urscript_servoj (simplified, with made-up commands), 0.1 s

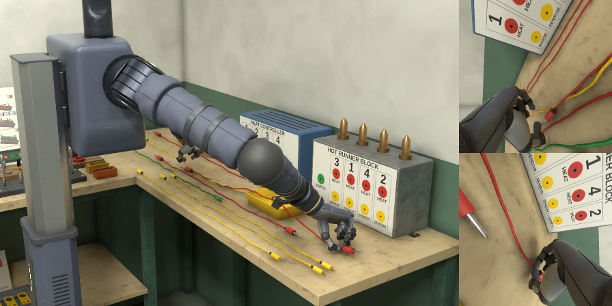R joints 49 61 -86 101 10 -60 54, 526 -393 855, 6 -51 -86, 99 12 0, 0, tips 17 38 107, 19 52 108, 7 44 65, -10 42 58, -22 41 53. L joints 71 60 -111 113 20 -83 80, 460 388 891, -13 50 -86, -97 -25 0, 14, tips 17 -26 106, 18 -67 108, 6 -43 74, -10 -40 66, -22 -39 60. Torso joints 791. Base. Camera -403 -1475 1542, 46 84 -29, 87 -49 0
right: servoj([0.8583, 1.0572, -1.4938, 1.7557, 0.1676, -1.0544, 0.9500])
right: rq_move(255)
right: set_thumb([0.017, 0.038, 0.107])
right: set_index([0.019, 0.052, 0.108])
right: set_middle([0.007, 0.044, 0.065])
right: set_ring([-0.010, 0.042, 0.058])
right: set_little([-0.022, 0.041, 0.053])
left: servoj([1.2428, 1.0542, -1.9418, 1.9737, 0.3531, -1.4500, 1.3904])
left: rq_move(218)
left: set_thumb([0.017, -0.026, 0.106])
left: set_index([0.018, -0.067, 0.108])
left: set_middle([0.006, -0.043, 0.074])
left: set_ring([-0.010, -0.040, 0.066])
left: set_little([-0.022, -0.039, 0.060])
set_torso([0.791])
set_base([0.000, 0.000, 0.0000])

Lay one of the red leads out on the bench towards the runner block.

right: set_thumb([0.019, 0.044, 0.104])
right: set_index([0.020, 0.046, 0.104])
right: set_middle([0.007, 0.044, 0.067])
right: set_ring([-0.010, 0.042, 0.060])
right: set_little([-0.021, 0.041, 0.053])
left: servoj([1.2199, 1.0387, -1.9439, 1.9492, 0.3385, -1.4381, 1.4054])
left: rq_move(217)
left: set_thumb([0.017, -0.027, 0.107])
left: set_index([0.018, -0.068, 0.108])
left: set_middle([0.006, -0.043, 0.075])
left: set_little([-0.021, -0.039, 0.060])
set_base([0.000, 0.000, 0.0003])
